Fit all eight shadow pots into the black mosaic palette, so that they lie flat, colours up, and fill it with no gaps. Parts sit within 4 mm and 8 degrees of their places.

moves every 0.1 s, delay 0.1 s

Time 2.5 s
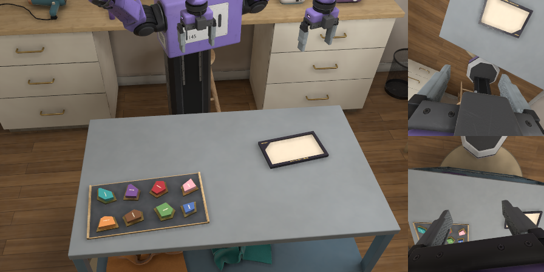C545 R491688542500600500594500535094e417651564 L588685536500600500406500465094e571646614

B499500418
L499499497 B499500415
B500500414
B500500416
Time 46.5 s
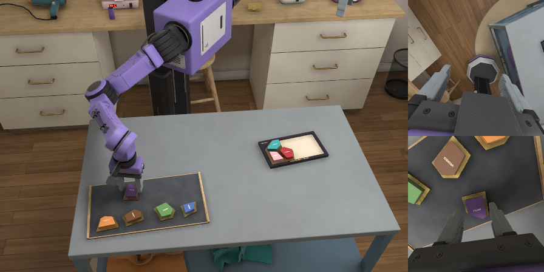C545 R441757448500600500401500512049e414725521 L630684599500600500449500414094e569645647

R502515498
R501515498500499500495
R501513499
R501509498500500500500
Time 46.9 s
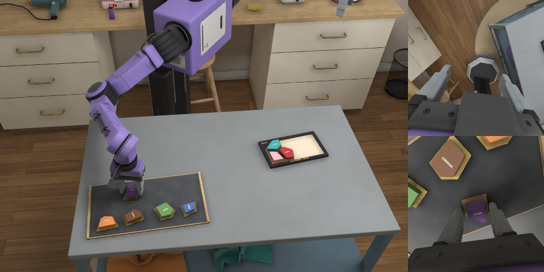C545 R441761447499600500401499511049e414726521 L630684599500600500449500414094e569645647

R502506499
hold
hold
R501502499500500500486
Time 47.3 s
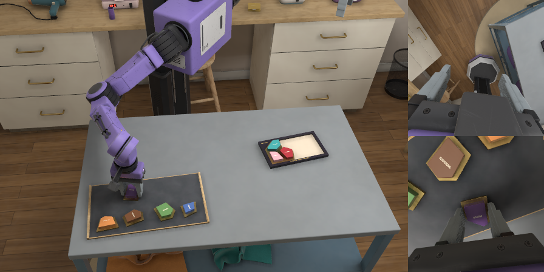C545 R441763447499600500401499511044e414727521 L630684599500600500449500414094e569645647

hold
hold
hold
R502502499500500500493
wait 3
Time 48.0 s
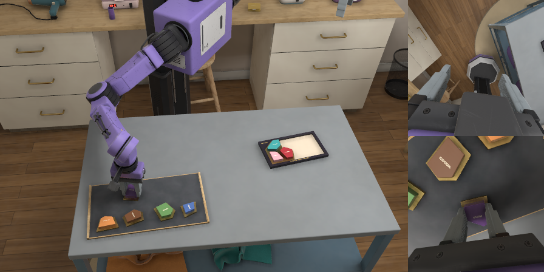C545 R441763447499600499401499511035e414727521 L630684599500600500449500414094e569645647

R501490499
R503480499501499500500
R511475503501493500500
R522480507501485500500
R537487514500474500500
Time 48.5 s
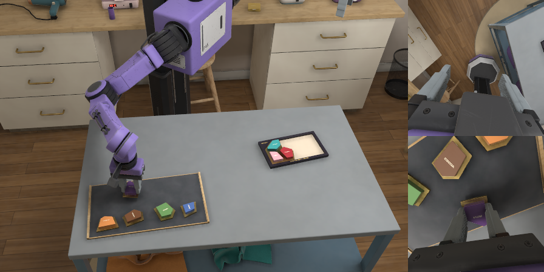C545 R441757447499600500400499510035e414724520 L630684599500600500449500414094e569645647

R548493518500465500500
R556497522500460499500
R559501523501458499500
R560502523501458499500
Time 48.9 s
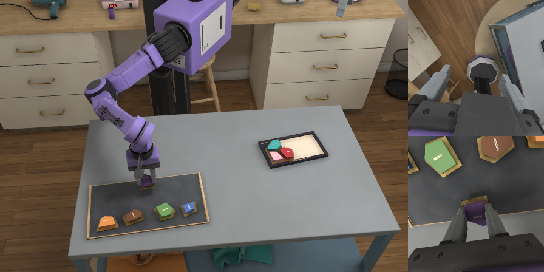C545 R455753453499600499403499475035e414721519 L630684599500600500449500414094e569645647

R560502523501457499500
R560502523501457499500
R560502523501457499500
R560502523500457499500
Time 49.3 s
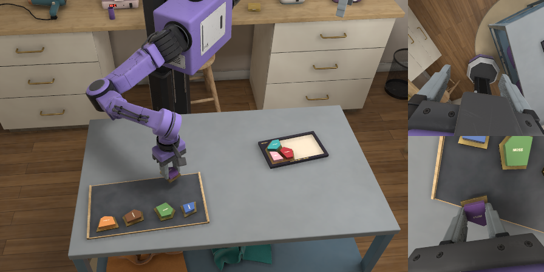C545 R474753461500600500427500432035e418718514 L630684599500600500449500414094e569645647

R560502523500457499500
R561502524500457499500
R561502524501457499500
R561502523501457499500
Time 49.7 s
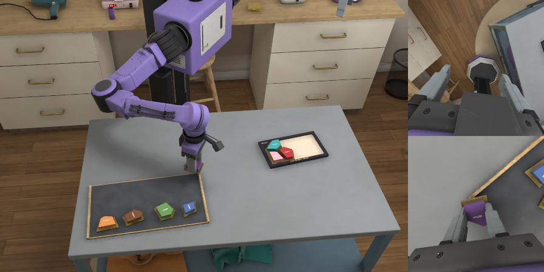C545 R494753469500600500468499405035e425713506 L630684599500600500449500414094e569645647

R560502523501457499500
R560501523501458499500
R560501523500458499500
R560501523500458499500
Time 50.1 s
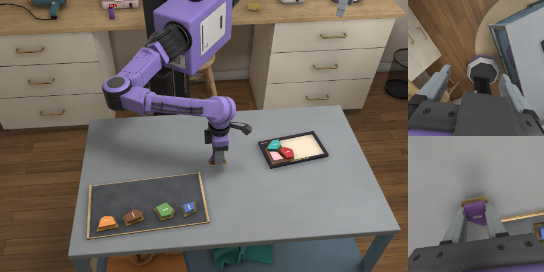C545 R513753477500600500517500402035e437703498 L630684599500600500449500414094e569645647

R560502523500457499500
R560501523501457499500
R560501522501457499500
R560501522501457499500
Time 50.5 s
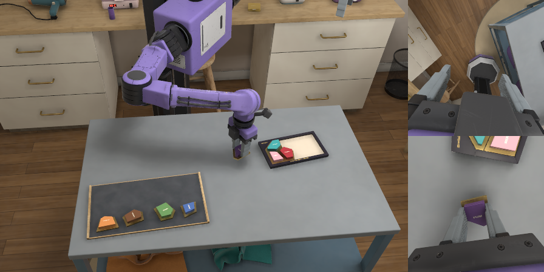C545 R533753485500600500562500422035e454694493 L630684599501600500449500414094e569645647

R559501522500457499500
R559501522500458499500
R560501522500458499500
R559502522500458499500e542494508
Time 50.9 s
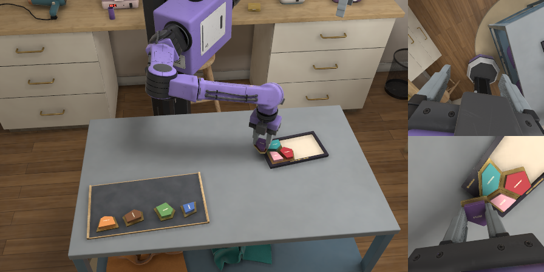C545 R552753494499600501592501461035e473688493 L630684599500600500449500414094e569645647

R557505521500460499500e540496510
R548507517500467499500
R537508512500475499500
R522509505500485499500
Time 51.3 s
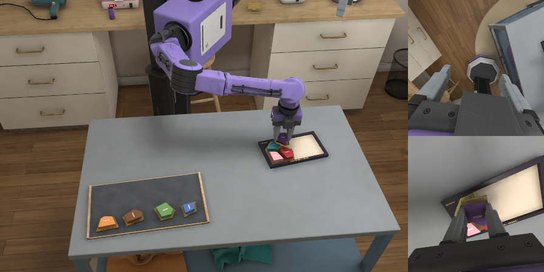C545 R570754501499600501600501506035e492687497 L630684599500600500449500414094e569645647

R512508501
R505506498
hold
hold
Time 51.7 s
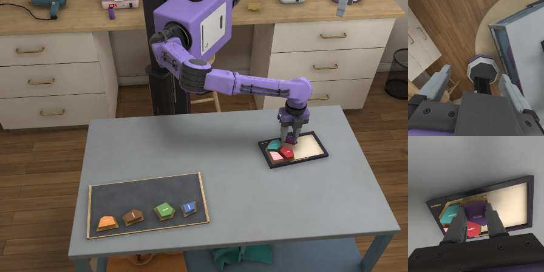C545 R575757503500600501598500519035e497688499 L630684599500600500449500414094e569645647

hold
R503505498
R503508497
R504511496
R503512497
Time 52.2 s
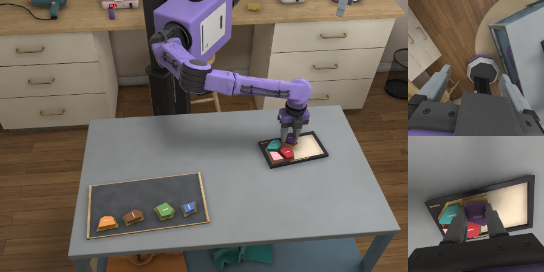C545 R575758503500600501598500519035e497689499 L630684599500600500449500414094e569645647

R503512498
R502511499
R501508499
R500506499
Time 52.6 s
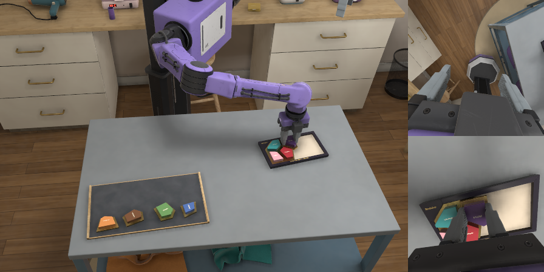C545 R576761502500600501598500519035e498690499 L630684599500600500449500414094e569645647

R499505499
hold
R501503499
hold
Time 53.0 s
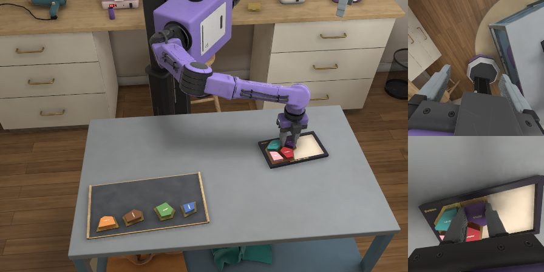C545 R575763503500600501598500519035e497691498 L630684599500600500449500414094e569645647

R502502498
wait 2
R502502498500500500510
R502502499500500500503
hold
R502502499
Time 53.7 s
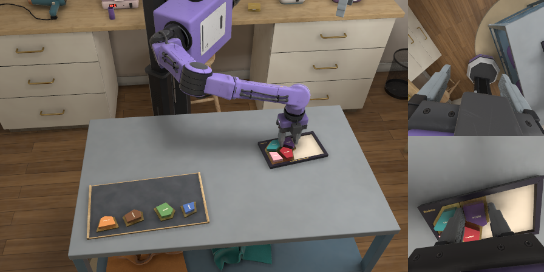C545 R575763503501600501598499519038e497691498 L630684599500600500449500414094e569645647

R502494498
R502479498
R497471496500504500500
R488474491500510500500
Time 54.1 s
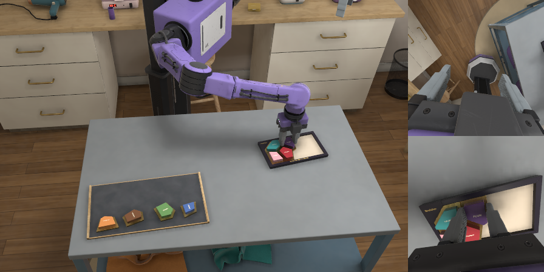C545 R575761502500600501598499519038e496690498 L630684599500600500449500414094e569645647

R473484483500519501503
R459492474500528501500
R449496468500534501508
R444499465500538500500
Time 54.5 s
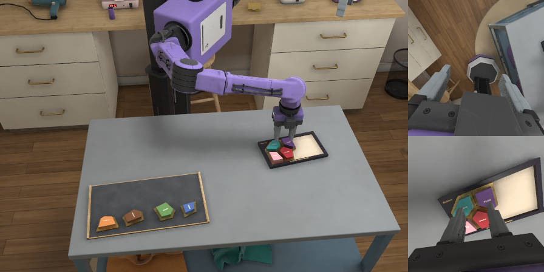C545 R567753498500600500600500501041e488687496 L630684600500600500449500414094e569645647

R442501465500539500508
R442502466500540500500
R442502466500540501506
R443502465501540501500
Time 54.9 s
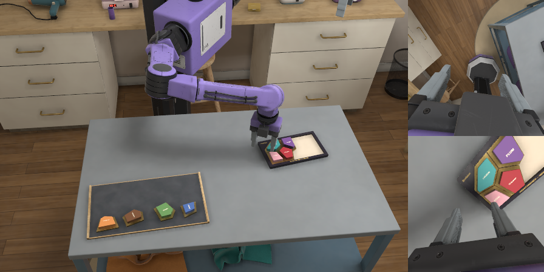C545 R548752487502600500591498458055e468689493 L630684599500600500449500414094e569645647

R443502465501539501500
R443502465501539501500
R442502465500539501500
R442503465500539501500
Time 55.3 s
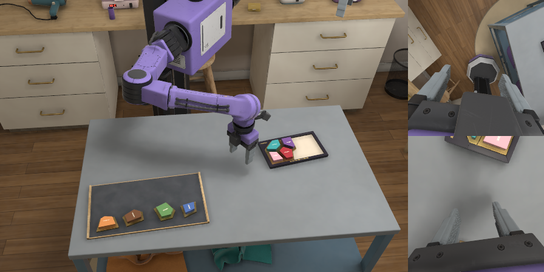C545 R528752476502600500563499422061e450695494 L630684599500600500449500414094e569645647

R442503465500539502500
R443503465500539502500
R443503465500540502500
R443503464500540501500
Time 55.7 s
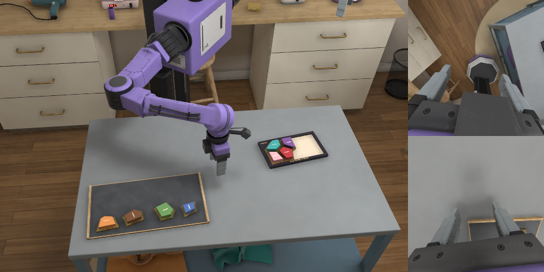C545 R508752465501600500523500403061e435705499 L630684599500600500449500414094e569645647

R443503464500540501500
R442502464500540501500
R442502464500539501500
R442502465500539501500
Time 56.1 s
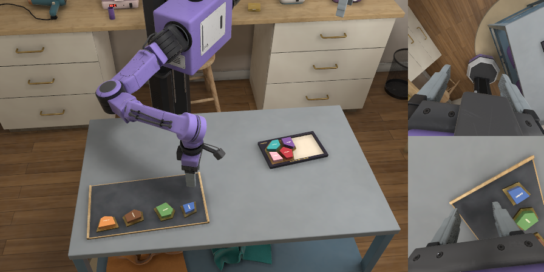C545 R488752454501600500477500403061e427713504 L630684599500600500449500414094e569645647

R442502464500539501500
R442502464500540501500
R442503464500540501500
R441503464500540501500
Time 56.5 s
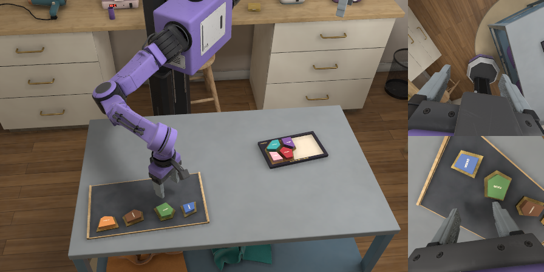C545 R468752443501600500436500423061e424716508 L630684599500600500449500414094e569645647

R441503464500539501500
R442503464500539501500
R443505464500539501500
R444509463500538501500
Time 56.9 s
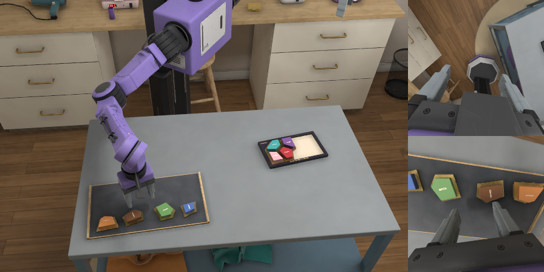C545 R448752432501600500409501459061e425715507 L630684599500600500449500414094e569645647

R451513466499534501500
R461517472499527501500
R474516479499518501500
hold
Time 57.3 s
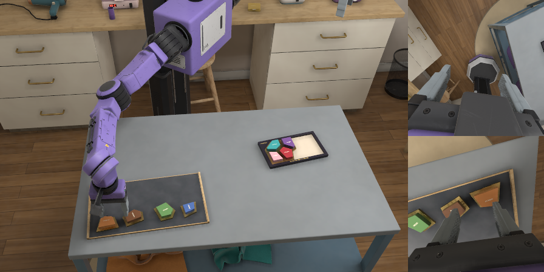C545 R430755421501600500400501499061e430711502 L630684599500600500449500414094e569645647

hold
hold
R501502494499500500500
hold
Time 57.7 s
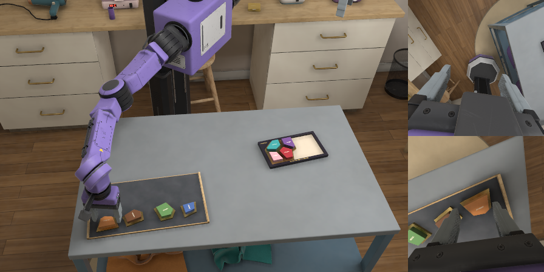C545 R426757420500600500400500507061e432709501 L630684599500600500449500414094e569645647

hold
hold
R502507493
R502512493501500501500
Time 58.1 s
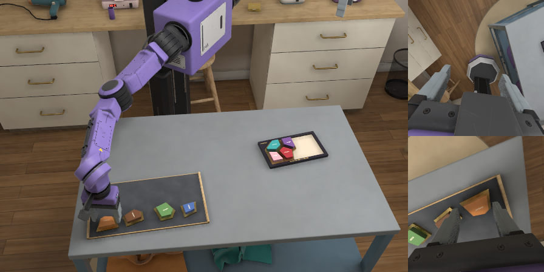C545 R426757419500600499400500507061e432709501 L630684599500600500449500414094e569645647

R501516492
R501516493501500501496
R501514493500500500500
R501511493
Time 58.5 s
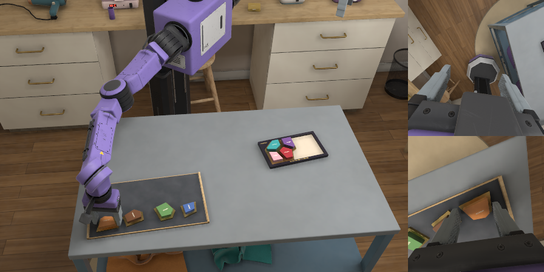C545 R426761419499600500400499507057e433709501 L630684599500600500449500414094e569645647

R501507493
hold
hold
R502502494500500500486
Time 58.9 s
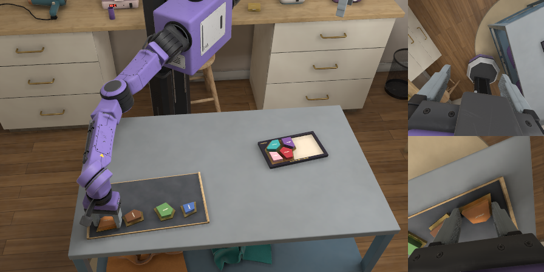C545 R426763419500600500400500507057e433709501 L630684599500600500449500414094e569645647

hold
hold
hold
R501503493500500500492
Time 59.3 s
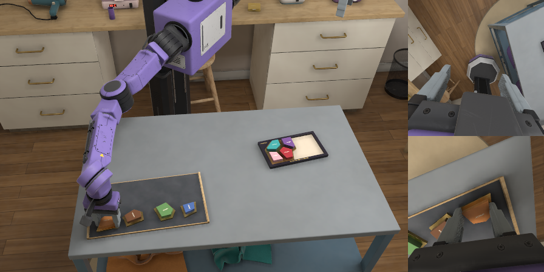C545 R426763419500600500400500508048e432710501 L630684599500600500449500414094e569645647

hold
hold
hold
hold
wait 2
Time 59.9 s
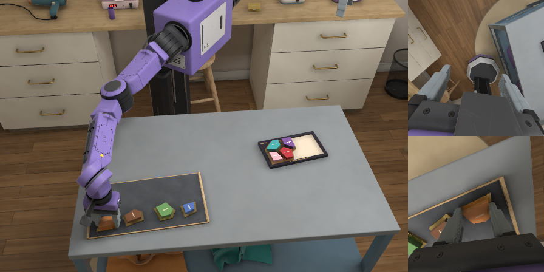C545 R426763419500600500400500508048e433709501 L630684599500600500449500414094e569645647

R501503493
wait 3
R501491493
R503481494
R513476498501499500500
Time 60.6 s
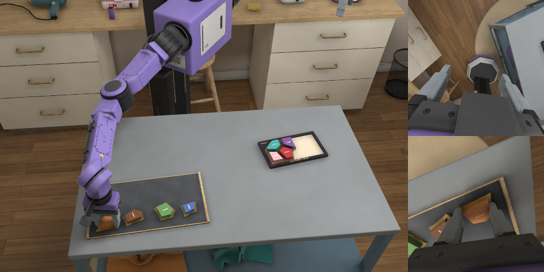C545 R426762419500600500400500508048e433709501 L630684599500600500449500414094e569645647

R525481506
R541488514
R554493520
R562497525
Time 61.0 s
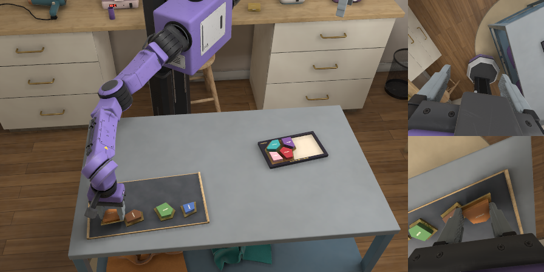C545 R432755421500600500400500507048e430711502 L630684599500600500449500414094e569645647

R566499527
R567501528
R568502528
R569503528501499499500
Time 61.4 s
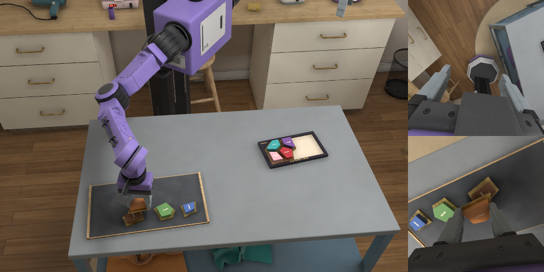C545 R452753430499600500400499507048e427716505 L630684599500600500449500414094e569645647

R569503527
R570503527
R570503528501499499500
R571503528
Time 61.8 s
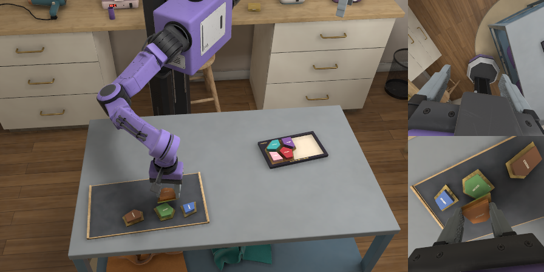C545 R474753440499600500400499507048e429716504 L630684599500600500449500414094e569645647

R571503528
R571503528
R570503528
R570502527e521464490
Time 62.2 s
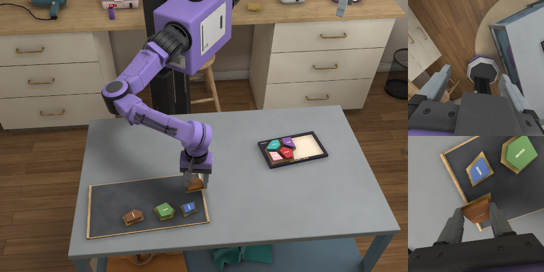C545 R495753450499600500400499506048e435708500 L630684599500600500449500414094e569645647

R569502527
R569502527
R567502527
R566501527
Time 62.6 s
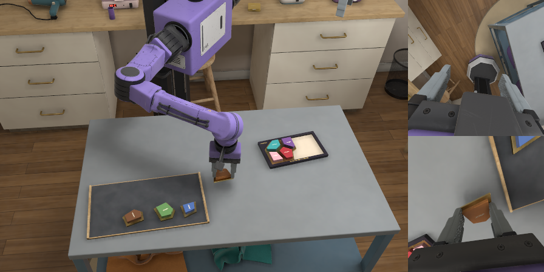C545 R517753459499600500400499506048e448691495 L630684599500600500449500414094e569646647

R566501528501500499500
R566501528
R566501528
R567501527
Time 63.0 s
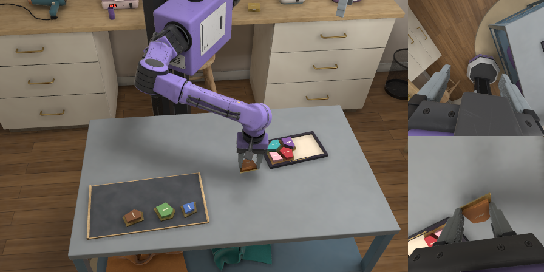C545 R539753469499600501400499505048e466684494 L630684599501600500449500414094e569646647

R567501527500499499500
R567502527
R567502527
R566504527
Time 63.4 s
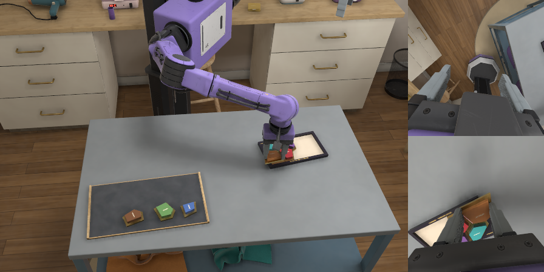C545 R561753479500600501400500504048e486682497 L630684599501600500449500414094e569646647

R564505525
R554508520
R542509514
R526510507
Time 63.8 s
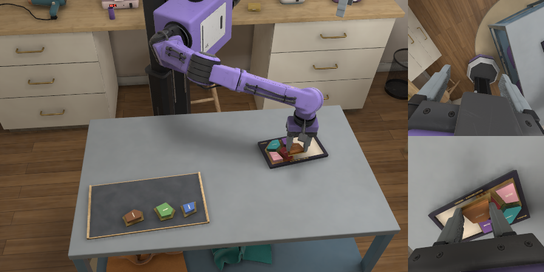C545 R581754488500600501400500504048e505685504 L630684599500600500449500414094e569646647

R514509501
hold
hold
hold
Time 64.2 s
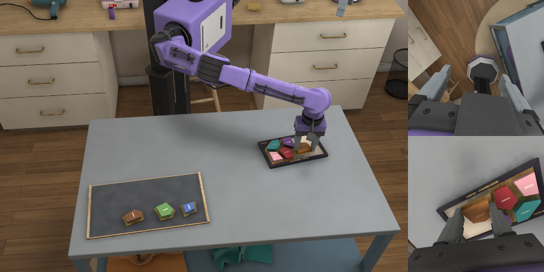C545 R587757491500600501400500504048e510688507 L630684599500600500449500414094e569646647

hold
hold
hold
R504501499
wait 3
